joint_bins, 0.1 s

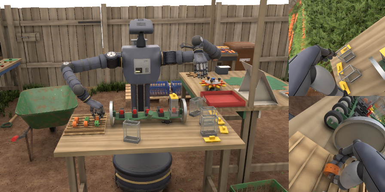R joints 67 77 -83 101 119 -63 -76, 428 -329 39, 0 0 -100, 4 100 0, 17, tips 15 28 124, 24 60 125, 6 61 125, -10 40 60, -21 40 55. L joints 109 76 -78 120 84 -87 42, 466 321 315, 0 0 -100, -100 4 0, 96, tips 15 12 123, 21 -106 124, 4 -106 125, -13 -107 122, -28 -104 102. Torso joints 652. Base. Camera 2091 -179 750, -94 9 -33, 10 99 -1

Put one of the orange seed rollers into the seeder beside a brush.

129 129 129 129 128 126 130 6 128 128 128 128 128 128 128 128 128 128 129 127 128 129 126 128 128 128 128 128 128 128 255 128 128 128 128 128 128 128 128 128 128 128 128 128 128 128 128 128 128 128
